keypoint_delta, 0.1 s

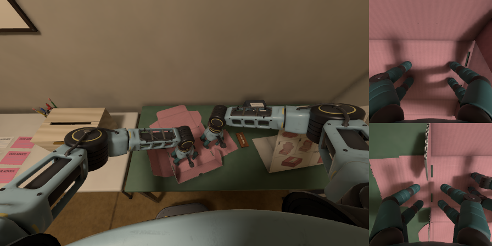R 136 645 329, 0 100 0, -93 0 -37, 37, tips 19 -27 131, 19 27 131, -19 23 131, -19 -23 131. L 0 688 262, 0 100 0, -93 0 -36, 70, tips 19 43 129, 19 -43 129, -19 -43 129, -19 43 129. Base. Head -8 55. Camera 703, 0 82 57, 100 0 0

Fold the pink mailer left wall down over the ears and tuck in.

R493470526504499501496499498t500500500i500500500m500500500r500500500 L499510499495501499503501502t500501501i500498501m500501501r500498501 E500500
